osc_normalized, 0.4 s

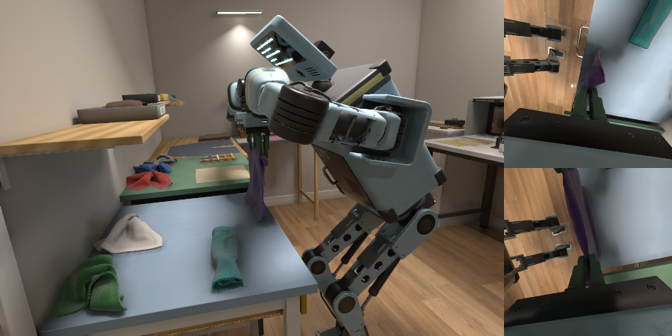R 372 -75 972, 1 21 -98, 100 0 1, 9. L 371 77 973, 1 -11 -99, 100 0 1, 7. Base. Camera 566 949 1162, -17 -95 -25, -98 19 -5

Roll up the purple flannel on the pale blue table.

[-0.325, 0.002, -0.075, 0.000, 0.000, 0.000, 0.88, -0.321, 0.002, -0.071, 0.000, 0.000, 0.000, 0.87, 0.000, 0.000, 0.000]
